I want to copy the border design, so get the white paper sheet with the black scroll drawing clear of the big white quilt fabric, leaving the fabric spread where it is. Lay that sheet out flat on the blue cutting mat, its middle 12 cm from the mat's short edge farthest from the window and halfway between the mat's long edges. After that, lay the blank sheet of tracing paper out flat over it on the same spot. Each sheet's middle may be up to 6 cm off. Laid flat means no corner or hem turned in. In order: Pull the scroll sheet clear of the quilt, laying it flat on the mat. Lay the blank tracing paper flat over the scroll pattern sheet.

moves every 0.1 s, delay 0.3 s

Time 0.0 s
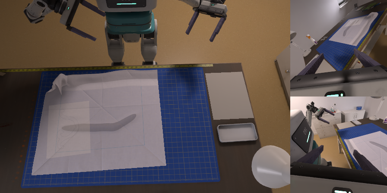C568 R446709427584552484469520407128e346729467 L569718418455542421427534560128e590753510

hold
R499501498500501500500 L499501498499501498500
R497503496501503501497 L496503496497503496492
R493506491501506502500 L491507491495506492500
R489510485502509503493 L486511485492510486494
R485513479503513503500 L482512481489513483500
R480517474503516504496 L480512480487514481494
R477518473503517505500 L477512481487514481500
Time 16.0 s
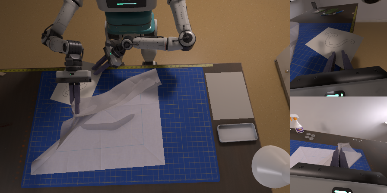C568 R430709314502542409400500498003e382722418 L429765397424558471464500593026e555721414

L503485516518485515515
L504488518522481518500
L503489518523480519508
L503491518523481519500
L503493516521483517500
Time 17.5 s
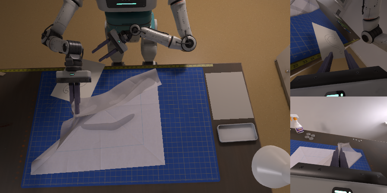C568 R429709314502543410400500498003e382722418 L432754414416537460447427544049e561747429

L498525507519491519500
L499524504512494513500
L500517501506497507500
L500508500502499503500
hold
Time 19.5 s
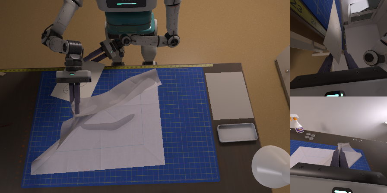C568 R430709314502542409400500498003e382722418 L414767411414517453485401492046e544772457

L500500500500500500460
L500500500500500500460
L500500500500500500480
hold
hold
hold
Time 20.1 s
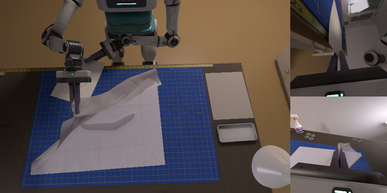C568 R430709314502542409400500498003e382722418 L414767411414517453485401492002e544772457

L500499500
L500492500
L500483499
L503471496
L505460493501499499500
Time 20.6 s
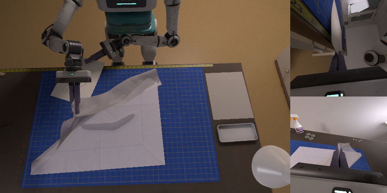C568 R430709314502542409400500498003e382722418 L414767411414517453485401492002e544772457

L506456491501498499500
L507457491500498499500
L506467493
L503479495500499500500
L501490498
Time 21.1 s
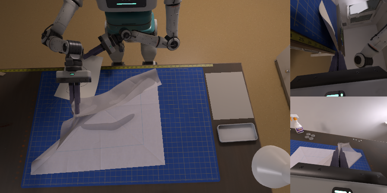C568 R430709314502542409400500498003e382722418 L416750409414518452484402491002e542767447

hold
hold
hold
hold
L505494498
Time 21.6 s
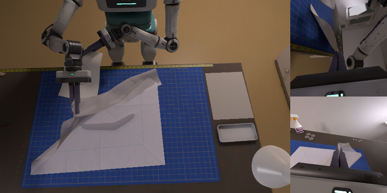C568 R430709314502542409400500498003e382722418 L418739406415519450484402491002e540764441

L511485496501499499500
L521473494
L529462492501499499500
L535455489500498499500
L537453488500498499500e514474477
L540454486501497499500e517472479
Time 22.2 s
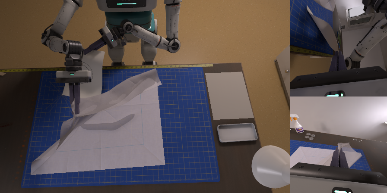C568 R429709314502542409400500498003e382722418 L423733405416520450483402490002e543760437

L543457484501497499500e522470482
L546462480501497499500e529472488
L548467477501497499500e533475494
L550473474501496499500
L552479472500496499500
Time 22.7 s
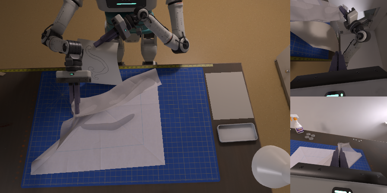C568 R430709314502542409400500498003e382722418 L444708398418522447481402488002e553745425

L553484469500496499500
L553489466501496499500e533494516
L552493465501496499500e527497517
R499500501 L552498463501496499500e524497517
R495501508501502500500 L551501461501496499500
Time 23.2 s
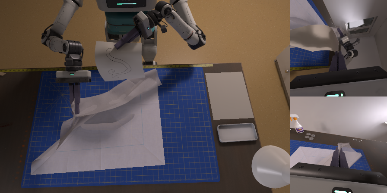C568 R430709314502542409400500497003e382722418 L473694383423525441480403485002e573734427

R490502516502503500500 L550504460501496499500
R481503528503505500500 L549506460500496499500
R473506539505508500500 L548508460501497499500
R470511543505509499500 L548508459501497499500
R469516543505508499500 L548508459500496499500
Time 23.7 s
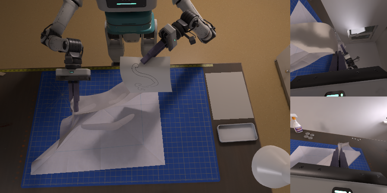C568 R427709317500543410400500500003e381722419 L501693362427527437480404482002e586733436

R469521542506507500500 L548509459500496499500
R469524540506507500500 L548509459501496499500
R470529537505507499500 L548509459501496499500
R472535534505507499500 L547511462501496498500
R474539531505507499500 L542523478502497497500
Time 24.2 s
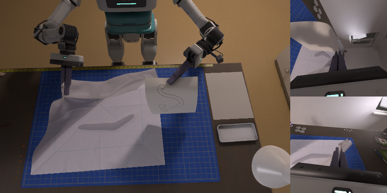C568 R412716340488551415401500514003e367725430 L528697339431528434480404480002e589730437

R475541528505507499500 L535536498504497496500
R479541524505506499500 L522544520504498495500
R482539520504505499500 L509548536505499495500
R486536515503504500500 L502552539506500495500
R490533511 L500553536506501495500
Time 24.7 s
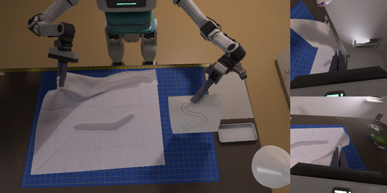C568 R397735358479558421403501526003e354729448 L552708325435533431477406475002e589726435

R493532508501501500500 L499553530506501495500
R494531507 L498550525505501496500
R495526506 L499542517504501496500
R497520504 L500534511504500497500
R499511502 L500531507503500497500
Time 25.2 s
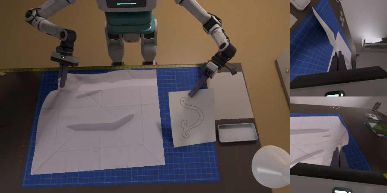C568 R390755366475561425405500532003e349730461 L555736344440546434469411467002e598739456

L500530505503500498500
L500525503502500498500
R500500500500500500536 L500520502502500499516
L500511501501500499500
L500504501
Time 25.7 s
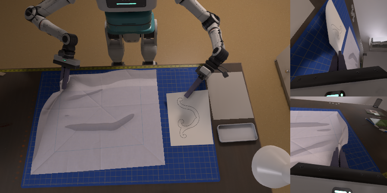C568 R388764368475561425405500532003e347730466 L554756351442553438464415461002e598744464

hold
L500499500
hold
hold
hold
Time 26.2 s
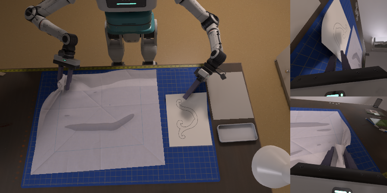C568 R388764368475561425405500532039e347730466 L554761351443554439463416460018e598745465

hold
R499493501500500500509 L501500507
R498485502500500500521 L503499516
R497477503 L507496528
R496474503500500500532 L512492535500498500511
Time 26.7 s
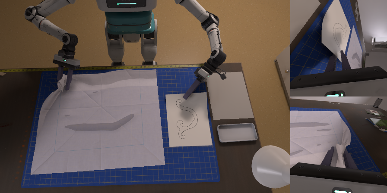C568 R388764368475561425405500532039e347730466 L554761351443555439463416460018e598745465

R494473503 L524482533501492500500
R491472502499501500505 L536474525502485500519
R484469499499503500500 L546479515502480499500e507489532
R478465497498504501500 L553489507501476499522e500500525
R474462496498504501500 L556498501501474500500
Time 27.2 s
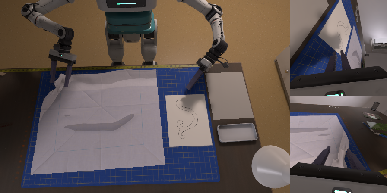C568 R386752369475561425405500532071e345724466 L561757366447555435465416458018e604740481

R473461496498504501504 L556502498501474500505
R478470497498504501500 L556503498500473500500
R486482498 L555504498500473500504
R493491499 L552504498501475500500
L546503499501478500500
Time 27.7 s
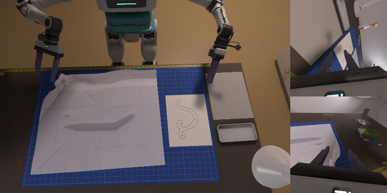C568 R374732368469559425407500538077e342715467 L589751370480557420486418445046e605738494

L534502499500484500500
L521501499500490499500
L509501500500495499500
L502501500500498500500
hold
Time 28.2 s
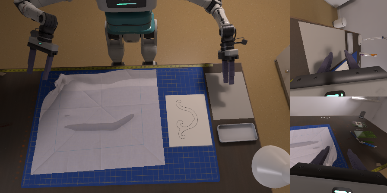C568 R370727367468558425408500540077e342713468 L614753369513557419510418444050e604740494

L500500500
L500501501
L500505502
L500511503
L500514503
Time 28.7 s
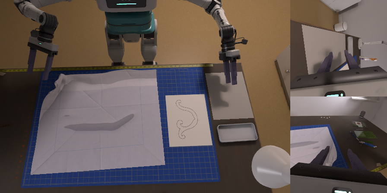C568 R370727367468558425408500540077e342713468 L617753369518557420512418444050e604741494

L500515503
L500513502
L500510501
L500506505
L500505512501500500503
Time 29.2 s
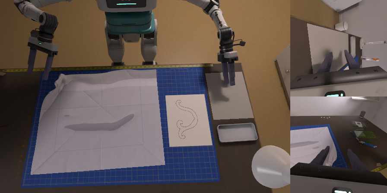C568 R370727367468558425408500540077e342713468 L617760370517557420512418444050e602743496

L499505522502500500503
L499505531
L499506537
L499506538
L499506537
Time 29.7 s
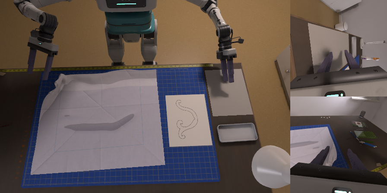C568 R370727367468558425408500540077e342713468 L616760377518556419512417445051e600745501

L500506535
L500506527
L500505518
L500499511
L499492510500500500500
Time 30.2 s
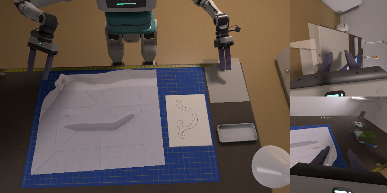C568 R370727368468558425408500540077e342713468 L616760397518556419512417445051e590749520

L496488521494500499500e475508521
L494490538489500498500e450512539
L492493550485501497500e430508550
L491498552482501496500e420502547
L495513539482500496500e423509525
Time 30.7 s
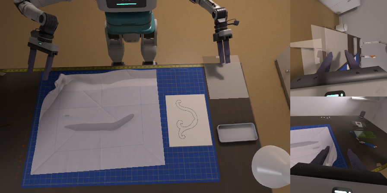C568 R370727367468558425408500540077e342713468 L615757406518552416511414450052e584750526

L499526523483499496500e429527491
L500527509487500497500e450530477
L498520501493501498500
L499510500497500499500
hold
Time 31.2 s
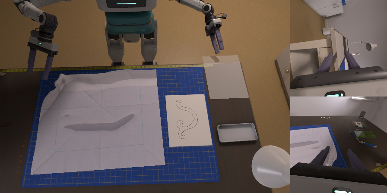C568 R370727367468558425408500540077e342713468 L612763426521522405505402479052e544757541

hold
hold
L501500494501500500497
L503500487500500500495
L504500480
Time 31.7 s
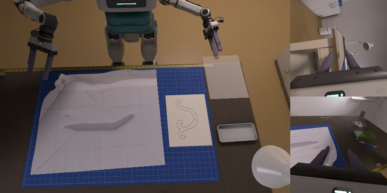C568 R370727367468558425408500540077e342713468 L612767426521517404504401484052e537762536

L505501477500500500500
L505500479
L504500485
L501500493
L500500498
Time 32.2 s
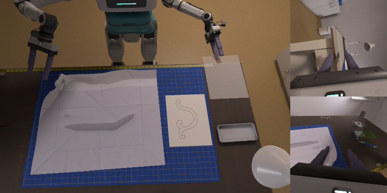C568 R370727367468558425408500540077e342713468 L614767416521517404504401483047e545765531

hold
L500500500500500500460
L500500500500500500460
L500500500500500500460
L500500500500500500460
L501500500500500500478
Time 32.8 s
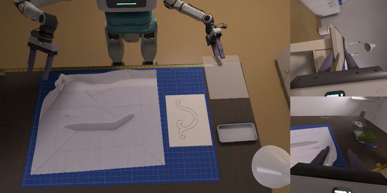C568 R370727367468558425408500540077e342713468 L614767414521517404504401483047e546765530

hold
L500499500
L499492500
L500483498
L501470491
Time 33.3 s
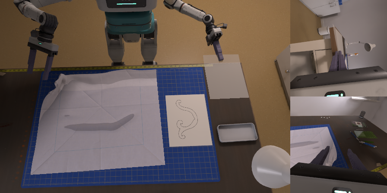C568 R370727367468558425408500540077e342713468 L615767414521517404504401483002e546765530

L500460482
L500456477
L501458477
L501468483
L500479489
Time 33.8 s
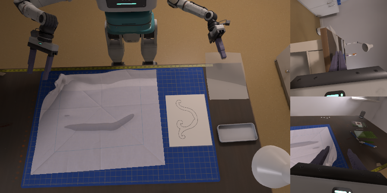C568 R370727367468558425408500540077e342713468 L614752409521518404504402483002e558764529

L500490494
hold
hold
hold
L498495495500501500500e504502493
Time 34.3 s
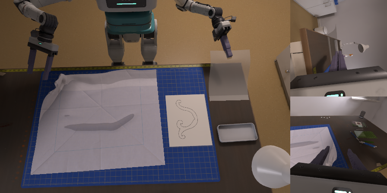C568 R370727367468558425408500540077e342713468 L615739402521517404504402483002e567764523

L497487487
L495477476499502499500
L493467467498504499500
L493460461498504500500
L492458458498504500500e540486453
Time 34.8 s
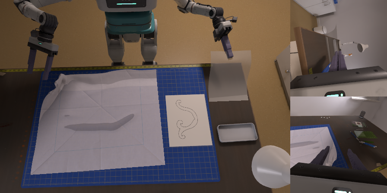C568 R370727367468558425408500540077e342713468 L614735398520517403504401483002e569764520

L489458456498504500500e537482452
L486460455498503500500e534476453
L481465454499502500500e529474454
L476471452499502500500e522473454
L470478452500501500500e514475453
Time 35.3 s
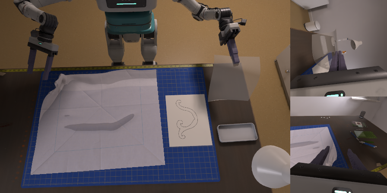C568 R370727367468558425408500540077e342713468 L609714375512514402502401487002e590758497

L465485453500499500500e505480450
L460492455501498500500e493489446
L457497456502498500500e480496443
L455500456502498501500e470499443
L454503457502497501500e464500445
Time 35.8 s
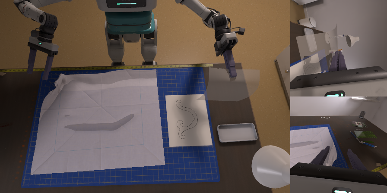C568 R370727367467558425408500540077e342713468 L591701347513514402502401486002e599743464

Re500498500 L452504457503497500500e459498448
L452506461503497500500
R500499500499500500500 L457519481505498501500
L464534504508499502500
L477544524510500503500
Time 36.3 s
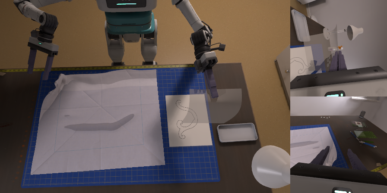C568 R370727367467558425408500540077e342713468 L570701325519519404503402481002e584742440

L488549535511500503500
L495553537511500502500
L497554535511500502500
L498553529511500503500
L499548523510500502500
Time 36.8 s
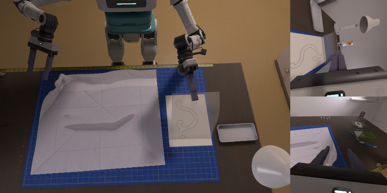C568 R370727367467557425408500540077e342712469 L557722334520534408508406466002e576748439

L499540515508501501500
L499534510506500501500
L500531507504500501500e498510514
L500529505503500501500
L500525503503500501500
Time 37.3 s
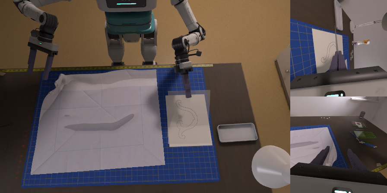C568 R370727367467557425408500540077e342712469 L556747347519550415510413451002e580756453

L499519502502500501516
L500510501501500500500
hold
hold
L500500500
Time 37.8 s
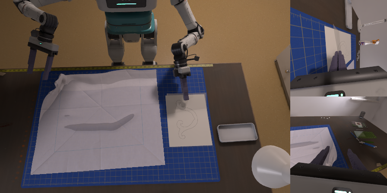C568 R370727367467557425408500540077e342712469 L556761349518554418512416447002e580760459

hold
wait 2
L499500508
L499499517
L499495528
L501489535501500500517
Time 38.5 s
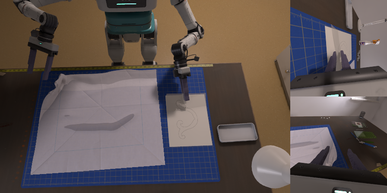C568 R370727367467557425408500540077e342712469 L556761349518554418512416447018e580760459

R500500500 L511473529
L520457519502500501529
L522451513
L520455511502500500534e511480483
L515467508e507486486
